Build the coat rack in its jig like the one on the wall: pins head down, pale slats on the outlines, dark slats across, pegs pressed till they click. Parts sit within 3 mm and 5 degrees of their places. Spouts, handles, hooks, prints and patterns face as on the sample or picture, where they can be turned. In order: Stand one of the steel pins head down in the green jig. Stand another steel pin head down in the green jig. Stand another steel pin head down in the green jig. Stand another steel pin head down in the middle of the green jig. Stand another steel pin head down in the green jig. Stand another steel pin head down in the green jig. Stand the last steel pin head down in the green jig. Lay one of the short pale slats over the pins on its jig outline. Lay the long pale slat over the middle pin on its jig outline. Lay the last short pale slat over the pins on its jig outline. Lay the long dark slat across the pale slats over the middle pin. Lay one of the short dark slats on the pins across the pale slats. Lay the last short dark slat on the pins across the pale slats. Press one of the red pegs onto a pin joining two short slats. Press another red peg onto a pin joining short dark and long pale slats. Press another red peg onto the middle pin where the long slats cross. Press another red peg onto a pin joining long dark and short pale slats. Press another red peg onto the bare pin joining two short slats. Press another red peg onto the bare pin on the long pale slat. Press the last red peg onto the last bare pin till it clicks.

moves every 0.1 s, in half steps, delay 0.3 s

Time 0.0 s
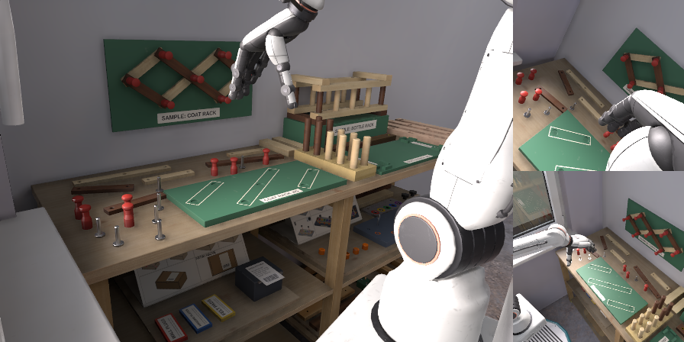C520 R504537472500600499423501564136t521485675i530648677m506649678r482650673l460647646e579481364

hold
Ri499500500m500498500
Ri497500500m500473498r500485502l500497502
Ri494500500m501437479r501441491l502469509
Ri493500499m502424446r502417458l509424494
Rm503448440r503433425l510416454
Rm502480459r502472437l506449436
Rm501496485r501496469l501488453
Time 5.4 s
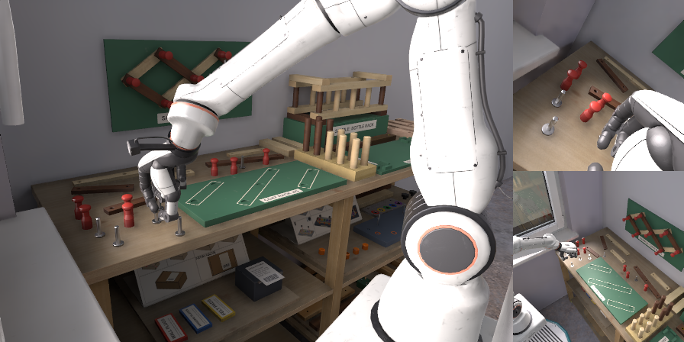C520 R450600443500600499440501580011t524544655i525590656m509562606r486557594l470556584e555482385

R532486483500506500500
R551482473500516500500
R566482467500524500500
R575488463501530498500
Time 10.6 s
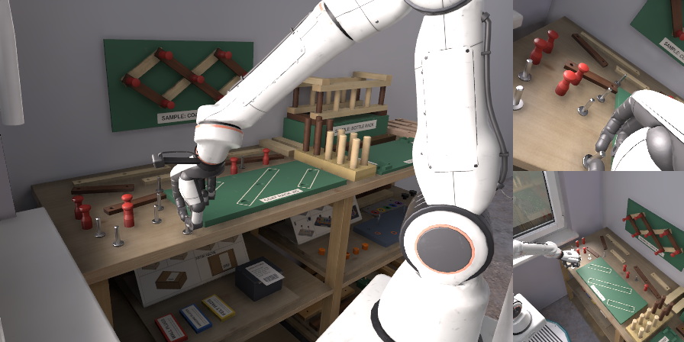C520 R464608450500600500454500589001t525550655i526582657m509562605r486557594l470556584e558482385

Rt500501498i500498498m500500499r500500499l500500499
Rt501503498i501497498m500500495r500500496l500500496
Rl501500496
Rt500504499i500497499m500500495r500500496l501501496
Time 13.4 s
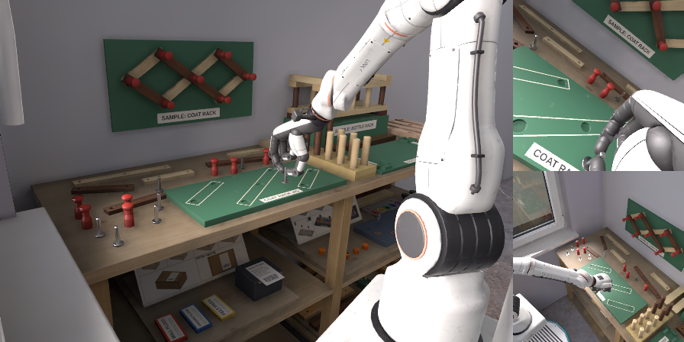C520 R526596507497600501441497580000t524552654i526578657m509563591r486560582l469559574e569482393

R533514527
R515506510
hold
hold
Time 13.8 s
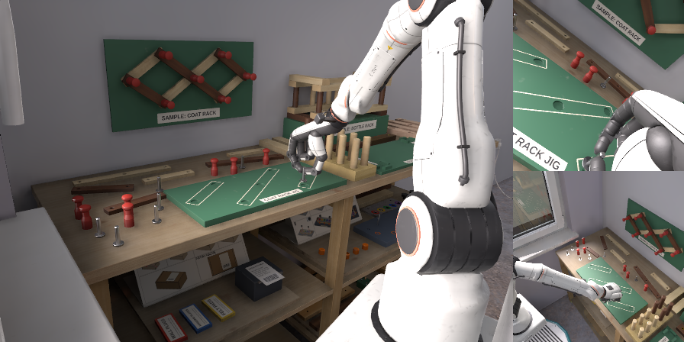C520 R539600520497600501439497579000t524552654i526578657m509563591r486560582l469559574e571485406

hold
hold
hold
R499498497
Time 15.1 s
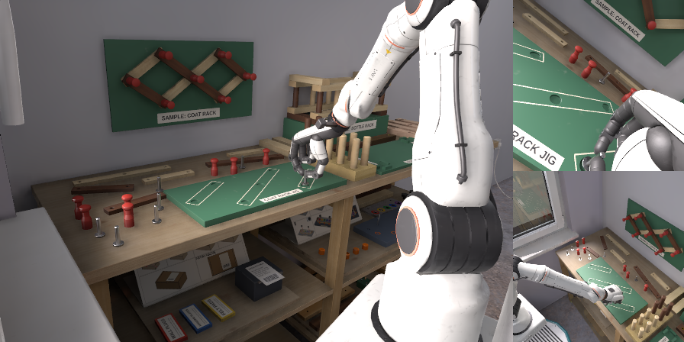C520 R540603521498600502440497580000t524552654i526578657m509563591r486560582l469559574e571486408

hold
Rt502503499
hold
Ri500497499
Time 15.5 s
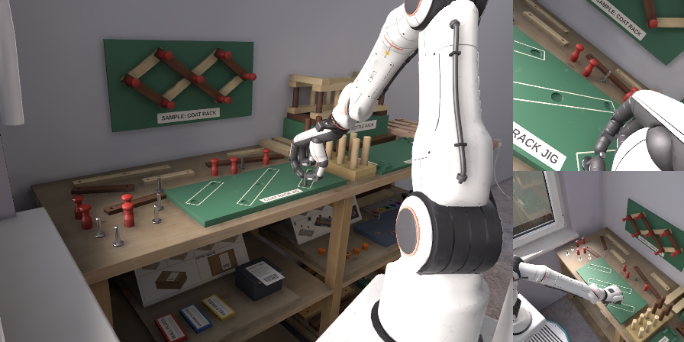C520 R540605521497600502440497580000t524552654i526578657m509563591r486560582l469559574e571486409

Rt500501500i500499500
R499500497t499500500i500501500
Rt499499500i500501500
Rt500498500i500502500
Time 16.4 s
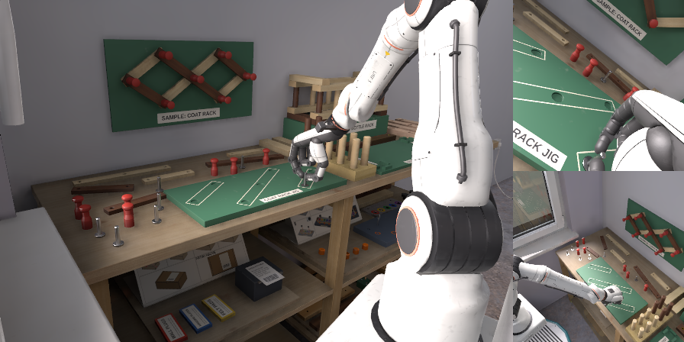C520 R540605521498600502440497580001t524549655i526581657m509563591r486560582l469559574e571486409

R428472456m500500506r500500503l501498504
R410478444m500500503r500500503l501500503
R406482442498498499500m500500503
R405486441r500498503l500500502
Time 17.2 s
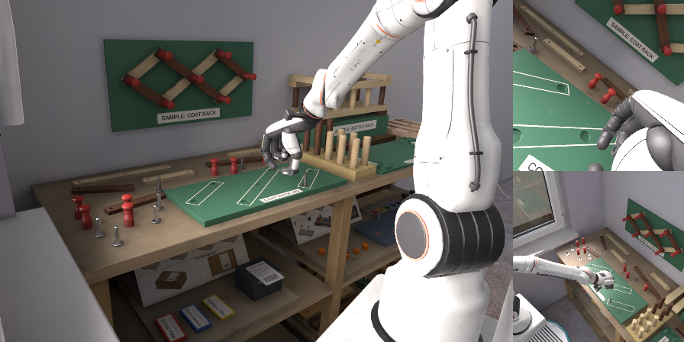C520 R516596507499600502439498579011t524543655i525589657m509562605r486558592l470554582e567482395

R404498443
R405496444
R405498441497500501500
R405500441
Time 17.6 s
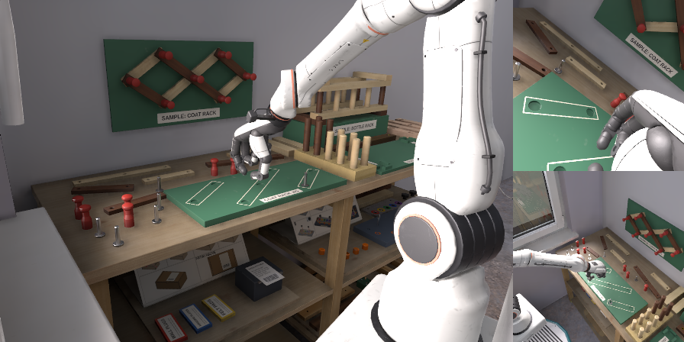C520 R495595494499600501439499579011t524543655i525589657m509562605r486557594l470555584e565481391

R405502441
R406504442499500502500
R406510442497500501500
R409516446
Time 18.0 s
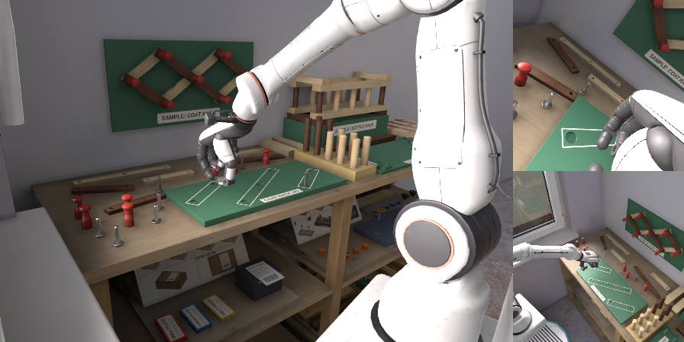C520 R474595481500600500439500579011t524543655i525589657m509562605r486557594l470555584e561482391

R415520447
R436516458
R455510471
R478504486
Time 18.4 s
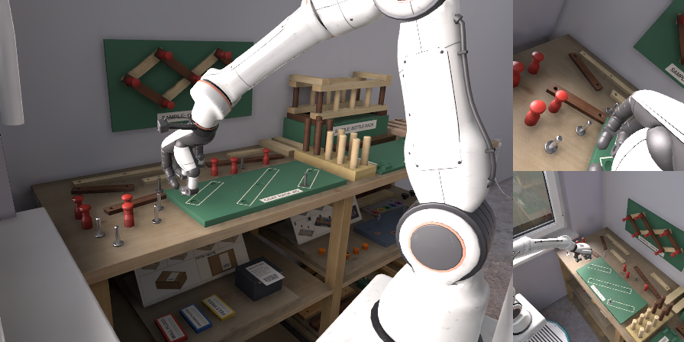C520 R454598469501600500439501579011t524543655i525589657m509562605r486557594l470555584e552484392

hold
hold
hold
hold
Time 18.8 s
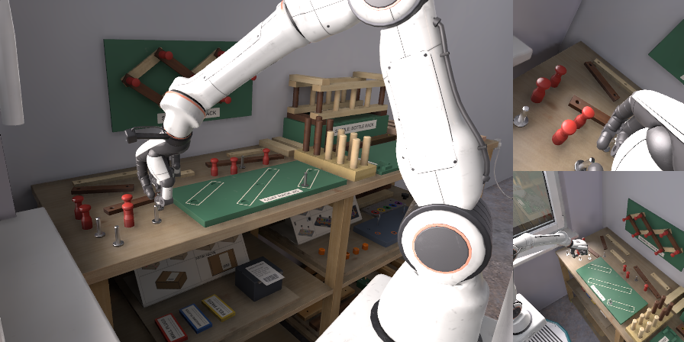C520 R443601462501600500439501580011t524543655i525589657m509562605r486557594l470555584e545486393

hold
R504496500
hold
hold
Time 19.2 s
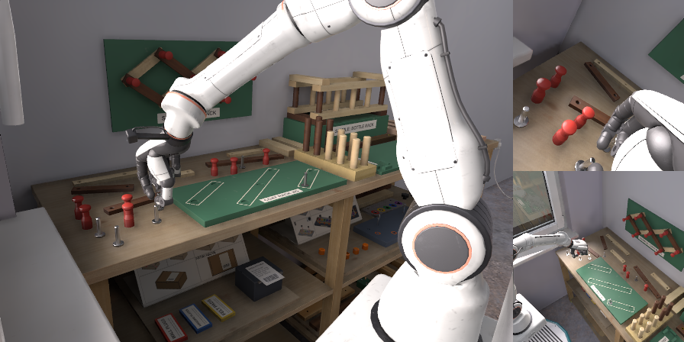C520 R443600462500600499439501579011t524543655i525589657m509562605r486557594l470555584e546486393

hold
R502516501
R502532501
R502536501
R503530499
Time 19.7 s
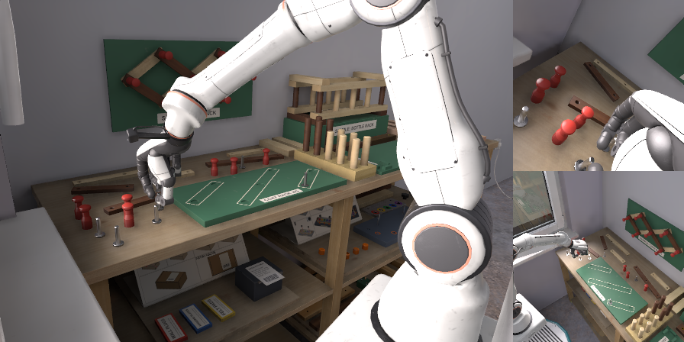C520 R443600462500600499439501579011t524543655i525589657m509562605r486557594l470555584e546486393

R503516499
hold
hold
Rt500503500i500497499
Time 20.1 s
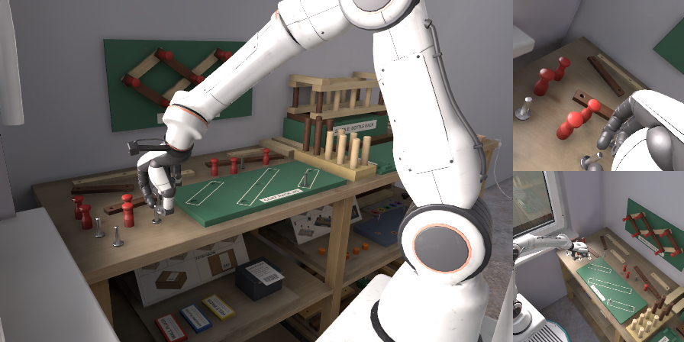C520 R443607462500600499439501579011t524543655i525589657m509562605r486557594l470555584e543487395

R502500501t500505500i500494500
hold
Rt500503500i501495500
Rt500502500i501494499
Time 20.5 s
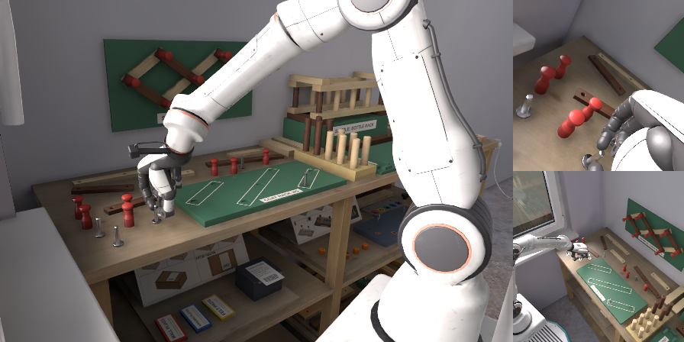C520 R443608462500600499439501579008t524545655i525588657m509562605r486557594l470555584e543487395

R501498498t500502500i501494500
Rt500503500i500495500
Rt500504500i500495500
Rt500501499i500499499m499500499
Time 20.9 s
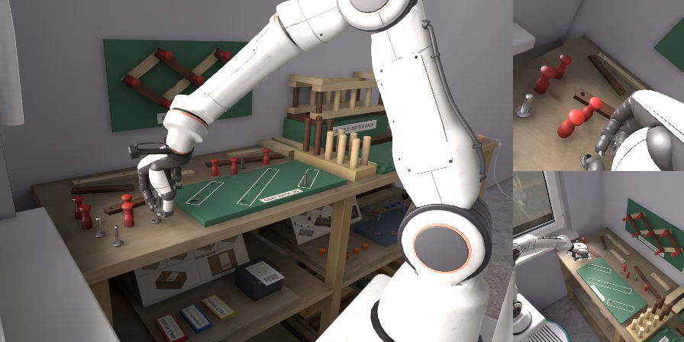C520 R443608462500600499439501579000t524549655i526580657m509562605r486557594l470555584e542487395

Rt501503498i501497497m500500496r500500496l500501497
Rm500499495l501501496
Rt501504498i501496498m500500495r500500496
Rt500504499m500500495r500500496l501501497
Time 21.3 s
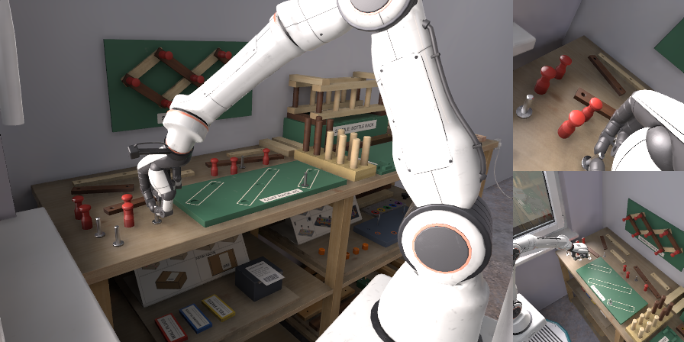C520 R443608462500600499439501579000t524550655i526578657m509562605r486557594l470555584e542487395

Rm500500496r500500496l500501497
R503496499m500500496r500501496l500501497
R503482499m500500496r500501496l500501497
R506468501
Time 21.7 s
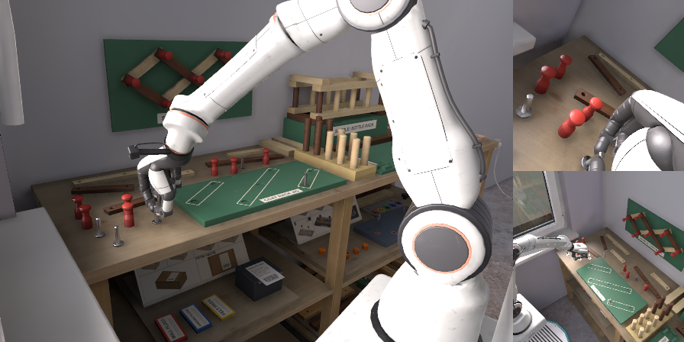C520 R443608462500600499439501579000t525551654i527578656m509562598r486558588l470557579e542487395

R529456514500496500500m500501497r499501497l500501497
R555450525500492500500
R570458531500490500500r499502498
R575470534502486501500
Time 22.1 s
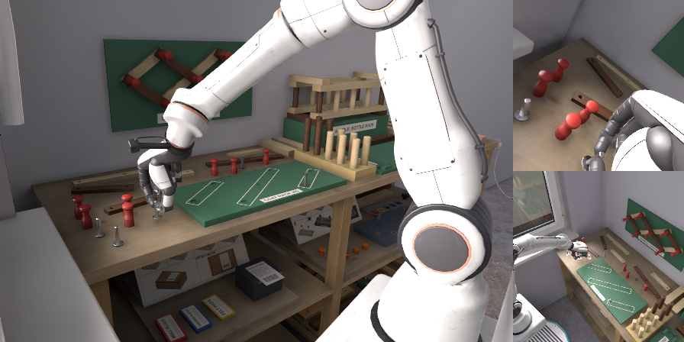C520 R444604463500600499439501579000t524551654i527578657m509562593r486558583l470558575e544487394

R573482533502484501500
R571490532500484500500
R568496530500486500500
R566500529500486500500
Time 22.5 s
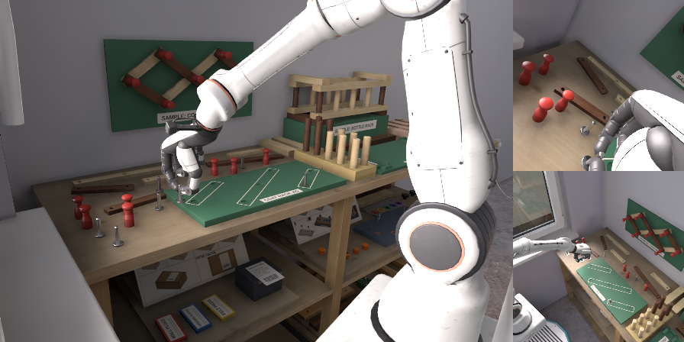C520 R459596470499600501432499573000t524551654i527578657m509563592r485560581l469559574e555483391

R568500530500486500500
R570500531500486500500
R571502532502484501500
R578512536502484501500
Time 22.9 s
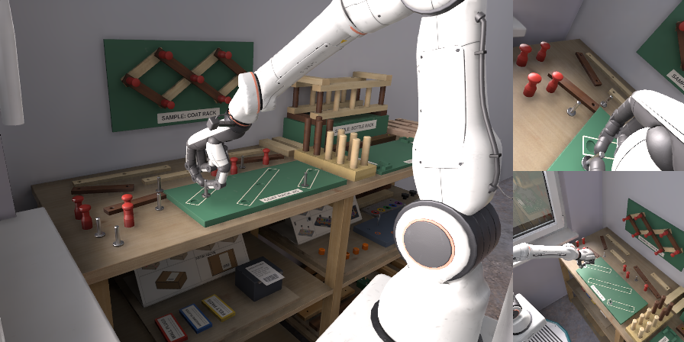C520 R473596476498600500424498565000t524551654i527578657m509563592r485560581l469559574e561482390

R577520535500486500500
R562524529500490500500
R541520518
R521512507
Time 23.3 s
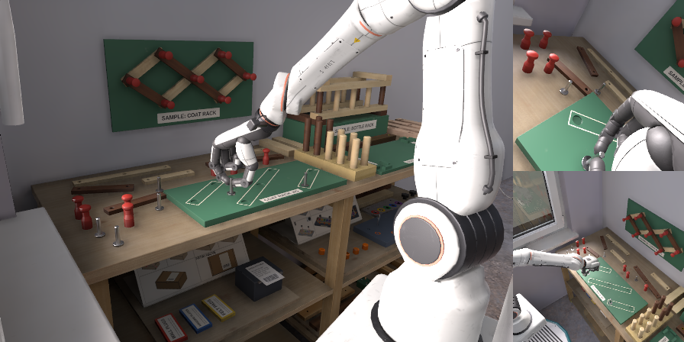C520 R489597484497600501417497556000t524551654i527578657m509563592r485560581l469559574e565481391

R506502501
hold
R500498500501500498500
hold
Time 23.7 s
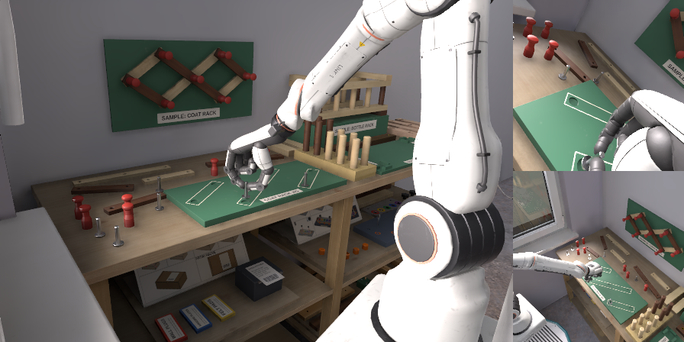C520 R496601487496600501416496554000t524551654i527578657m509563592r485560581l469559574e565482394

hold
R501500498
hold
R500504500
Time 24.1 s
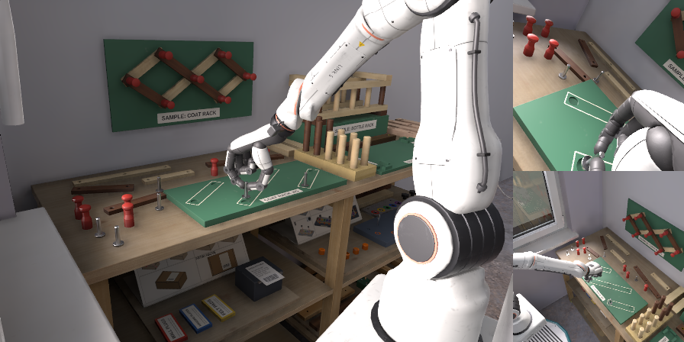C520 R496601488497600501416497554000t524551654i527578657m509563592r485560581l469559574e565482394

R502510501
R502512501
R501512498
R501510498
R501508498
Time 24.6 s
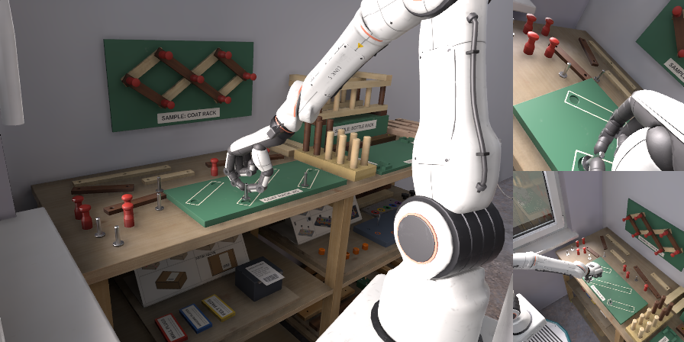C520 R496603488497600501416497554000t524551654i527578657m509563592r485560581l469559574e565482395

R500504500
R500502500
hold
hold
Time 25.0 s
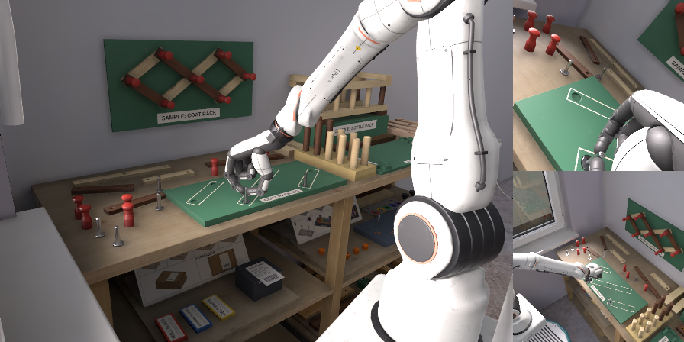C520 R496605488497600501416497554000t524551654i527578657m509563592r485560581l469559574e564483396

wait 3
R501500498
hold
hold
Rt501502499i500497499
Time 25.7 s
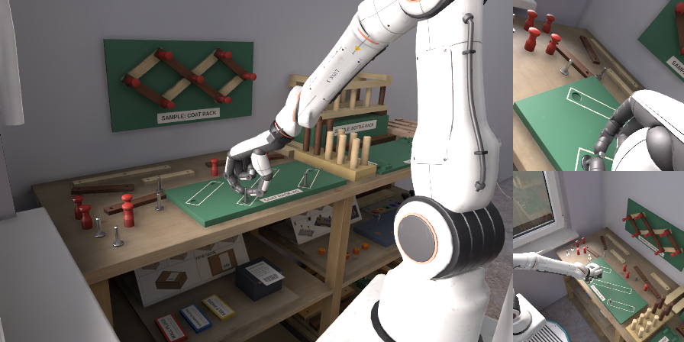C520 R496605488497600501416497554000t524551654i527578657m509563592r485560581l469559574e564483396

R500502500t500501500i500499500
Rt500499500i500501500
Rt500499500i500502500
Rt500498500i500502500
R501496498t500497500i500503500
R501480498t500494500i499508500m500499503r500499502l500499502
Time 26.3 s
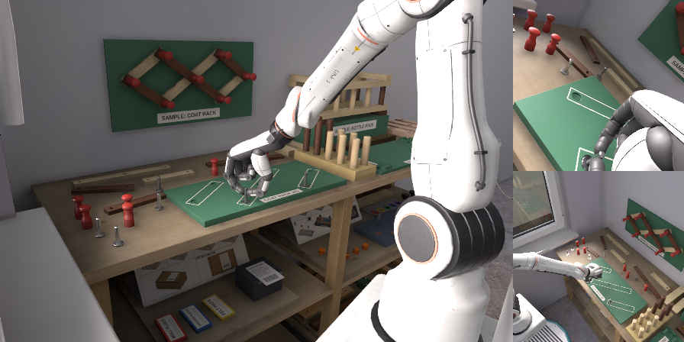C520 R496605488497600501416497554000t524550654i526578657m509563592r485560581l469559574e564483397

R496464495t500494500i499509500m500499508r500498506l500500504
R469460474500504500500t500497500m500500509r500499506l500500505
R440468451500506500500i499503500m500500508r500499503l500500504
R433476447500510500500m500500505r500500503l501497505
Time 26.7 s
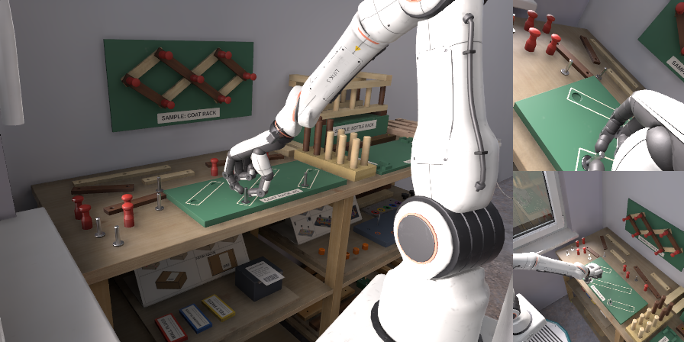C520 R496604488497600501416497554005t524547654i526583657m509563593r485560582l469559574e564482396

R438482450498514499500m500500503r500500503l501497505
R442488452498514499500m499500502r500500503l501498504
R446492457500514500500r500500503
R450494459499514502500m500500501r500500503
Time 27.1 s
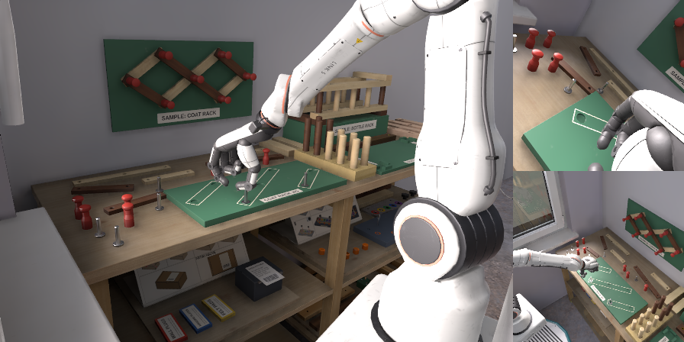C520 R486597480497600501418497558011t524544654i525590657m509562603r486558588l469557580e565481389

R451496460499514502500r500499502
R451498460498514499500
R448500458498514499500r500499501
R449498461499514502500
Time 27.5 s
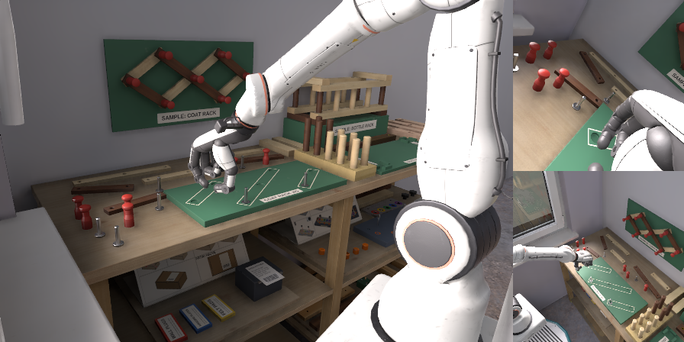C520 R474596470499600501425498566011t524544654i525590657m509562605r486558592l469555584e565481386

R444498456499514502500
R435498448500518500500
R425500441498520499500
R419502435498522499500
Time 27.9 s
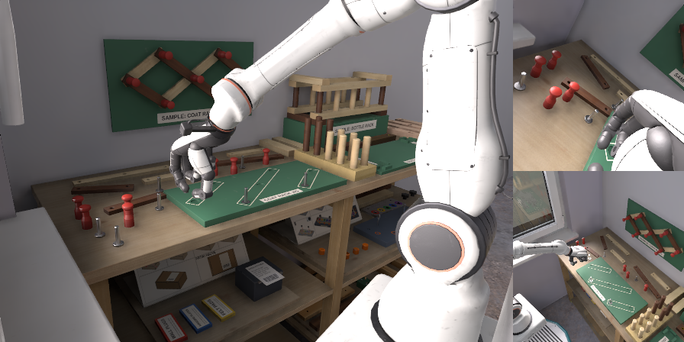C520 R463596461499600500433499574011t524544654i525590657m509562605r486557594l469555584e562481385

R417508434498522499500
R419516435500518500500
R427522442499514502500
R445518454499508502500
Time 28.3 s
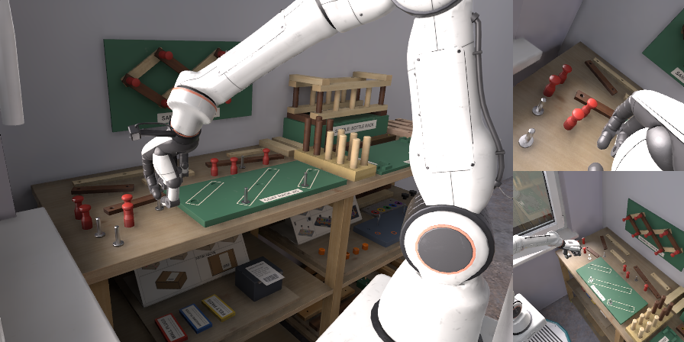C520 R447596449500600500444500583011t524544654i525590657m509562605r486557594l469555584e553483386

R465512472
R484504487
hold
hold
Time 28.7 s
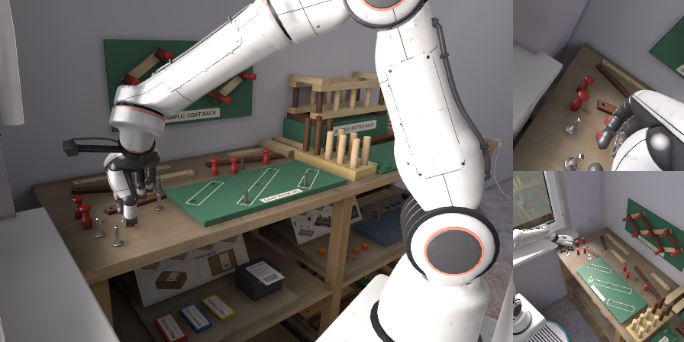C520 R431600436501600500454500589011t524544654i525590657m509562605r486557594l469555584e540487386

hold
hold
hold
hold
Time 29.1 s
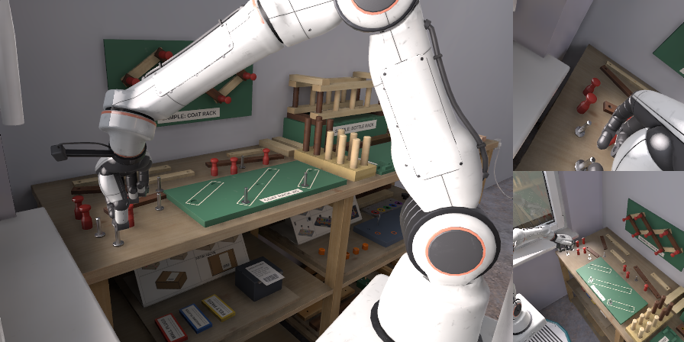C520 R429601434501600500454500589011t524544654i525590657m509562605r486557594l469555584e538488386

R504496502
hold
hold
R503502499
R503516499
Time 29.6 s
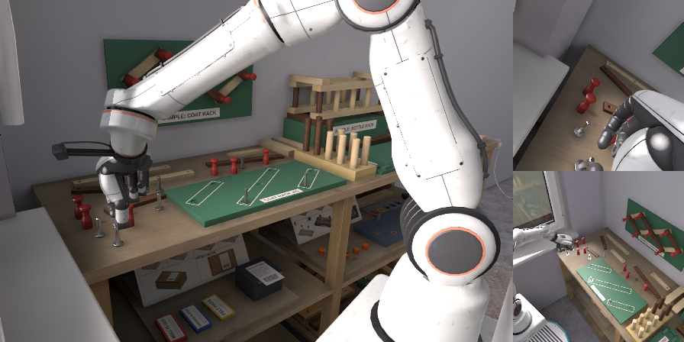C520 R429601435500600500454500589011t524544654i525590657m509562605r486557594l469555584e538488386

R502530501
R502534501
R502528501
R503516499
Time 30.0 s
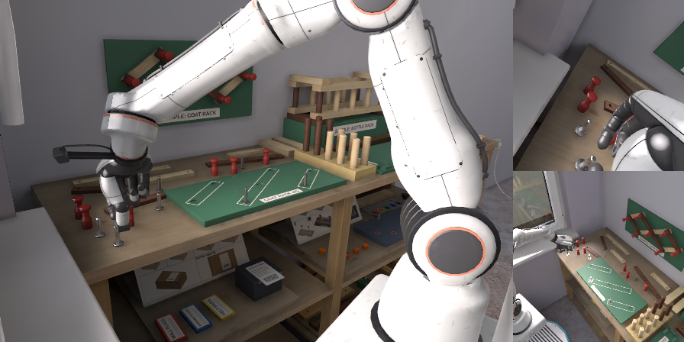C520 R429603435500600500454500589011t524544654i525590657m509562605r486557594l469555584e537488386

hold
hold
hold
R502500501t500503500i500497500
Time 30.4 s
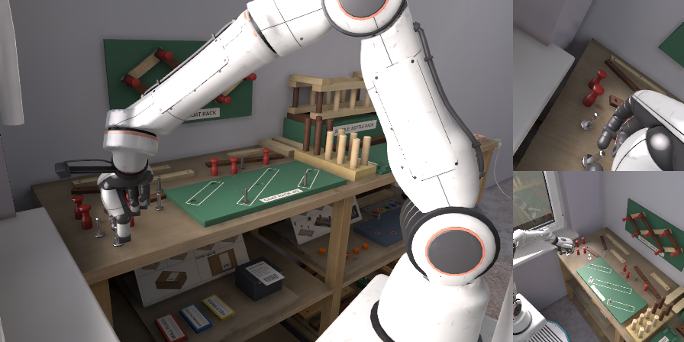C520 R429609435501600500454500589011t524544654i525590657m509562605r486557594l469555584e534489387

Rt500505500i500495500
Ri501495500
Rt500503500i501494499
Rt500502500i501494500
Rt500502500i500495500
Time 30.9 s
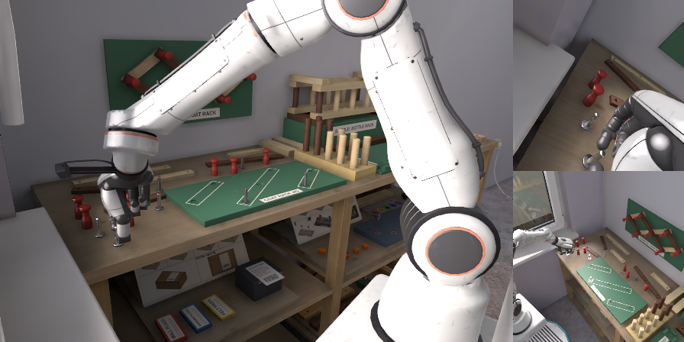C520 R429609435500600500454500589007t524546654i525588657m509562605r486557594l469555584e534489387

Rt500503500i500495500
Rt500504500i500495500
Rt500499500i500498500
Rt500501499i500498498m500500499r500501499
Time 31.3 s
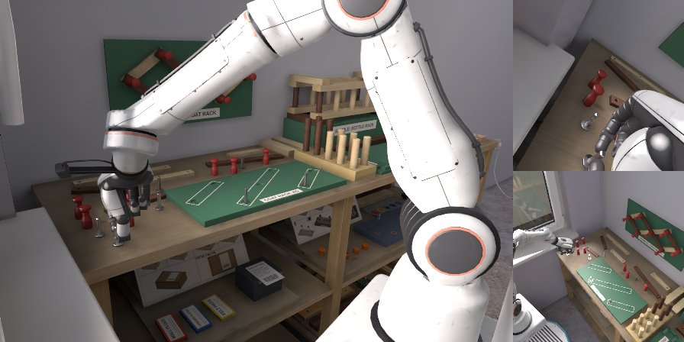C520 R429609435500600500454500589000t524550655i526581657m509562605r486557594l469555584e534489387

Rt501503498i501497497m500500496r500500496l501501496
Rm500500495r500500496
Rt501504499i501496499m500500495r500500496l501501496
Rm500500495r500500496l501501497
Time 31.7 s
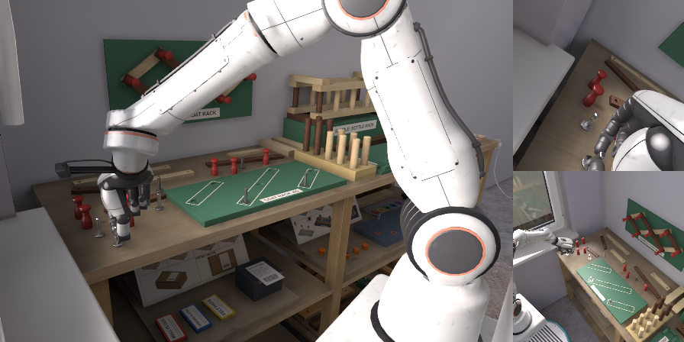C520 R429609435500600500454500589000t524550655i526579657m509561605r486557594l469555584e534489387

R503496499m500500496r500501496l501501497
R503486499m500500496r500501496l500501497
R505472503m500500496r500501496l500501497
R515460519500502500500
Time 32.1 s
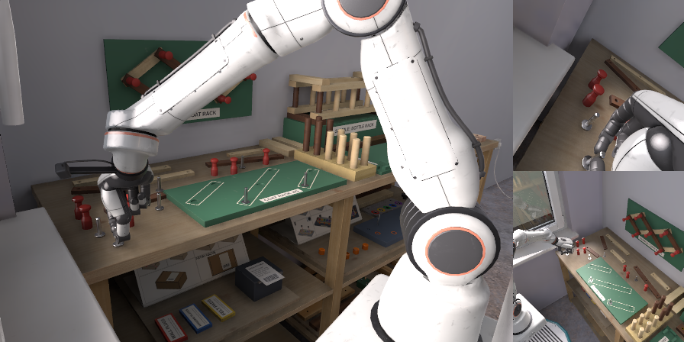C520 R429609435500600500454500589000t525551654i527578657m509562598r486557588l470557579e534489387

R527456538m500501497r500501498l500501498
R540456556500504500500i500497498r499502498
R550460571500508500500
R555474578502510501500
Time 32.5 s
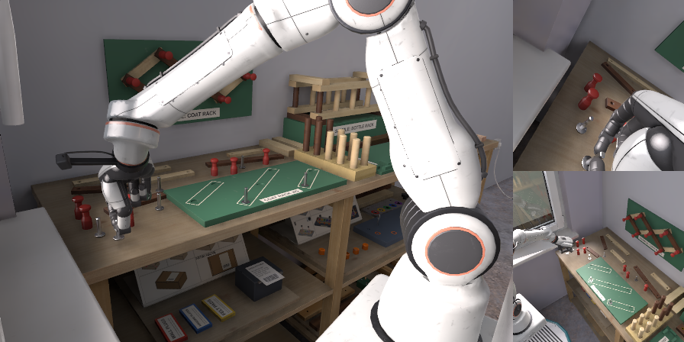C520 R430604436500600500454500589000t525551655i527578657m509562593r486558583l470558575e537488387

R558488582502510501500
R561496584503510499500
R560498583503510499500
R558500582504510500500
